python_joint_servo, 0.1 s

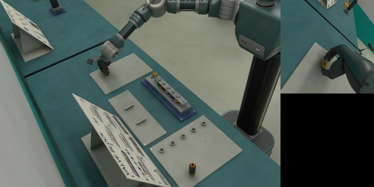R joints 95 47 -123 59 -108 76 -71, 616 -494 824, -1 1 -100, 0 -100 -1, 31, tips 15 23 124, 24 70 126, 6 70 125, -10 40 66, -21 39 60. Torso joints 629. Base. Camera 957 577 1733, -31 -63 -71, -84 54 -11
arm.servo_j([1.663, 0.826, -2.150, 1.030, -1.892, 1.331, -1.240])
arm.gripper.move(0.031)
arm.move_thumb(0.015, 0.023, 0.124)
arm.move_index(0.024, 0.070, 0.126)
arm.move_middle(0.006, 0.070, 0.125)
arm.move_ring(-0.010, 0.040, 0.066)
arm.move_little(-0.021, 0.039, 0.060)
torso.move(0.629)
base.move(0.000, 0.000, 0.000)

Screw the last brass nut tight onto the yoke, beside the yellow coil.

arm.servo_j([1.653, 0.824, -2.150, 1.028, -1.894, 1.322, -1.234])
arm.gripper.move(0.024)
arm.move_thumb(0.015, 0.026, 0.124)
arm.move_index(0.024, 0.065, 0.126)
arm.move_middle(0.006, 0.065, 0.125)
